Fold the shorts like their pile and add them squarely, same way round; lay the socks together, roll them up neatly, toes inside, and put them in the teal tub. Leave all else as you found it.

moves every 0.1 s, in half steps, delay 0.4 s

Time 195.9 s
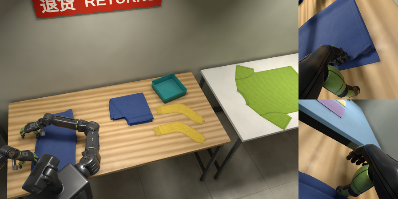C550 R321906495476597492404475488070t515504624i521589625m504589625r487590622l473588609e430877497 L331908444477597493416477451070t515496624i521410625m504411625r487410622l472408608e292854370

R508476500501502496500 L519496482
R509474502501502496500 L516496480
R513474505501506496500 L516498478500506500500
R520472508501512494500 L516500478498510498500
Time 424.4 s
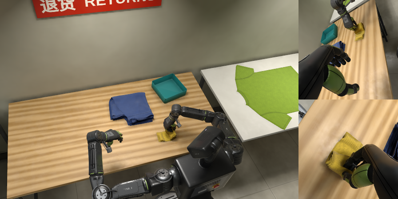C550 R570899518549586511415550485005t516539623i521558625m504559624r488556622l472557609e640849508 L471851455506600506427508432060t515490625i521416625m504416625r487415621l472413610e464825369

R486500493504492489500i500495498m500498499r500499499
R486500493504492489500
R486500491503492487500
R486502491503492487500
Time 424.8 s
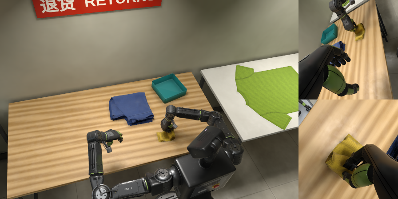C550 R567898516558580518423561481004t516539623i521558625m504559625r488555622l472557609e632847507 L471851455506600506427509432060t515490625i521416625m504416625r487415621l472413610e464825369

R486502491505492487500
R486502493506492489500
R486502493506492489500
R486502493504492489500
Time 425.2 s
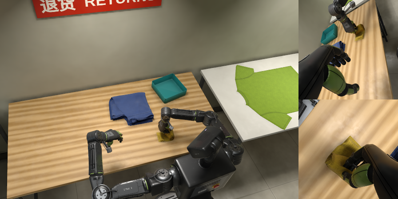C550 R564898515564573524430568478004t516539623i521558625m504558624r488554621l472556609e623846506 L471851455506600506427508432060t515490625i521416625m504416625r487415621l472413610e464825369

R492500493503496493500
R499500496i499495499
hold
R502498500500500500500
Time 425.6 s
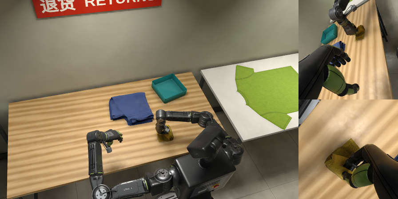C550 R561899514569567529438575477004t516539623i521558625m504558624r488554621l472556609e615845504 L471851455506600506427509432060t515490625i521416625m504416625r487415621l472413610e464825369

hold
Ri500494498r500499500
R504498499
R502498500
